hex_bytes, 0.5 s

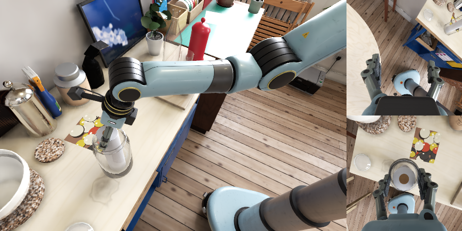R -142 465 278, -34 94 3, 8 0 100, 68. L 204 417 -242, -55 80 24, -3 -30 95, 104. Camera 1482, 8 79 61, 99 -10 0

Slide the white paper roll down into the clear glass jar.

83C80272480080080022E800800800800800800000
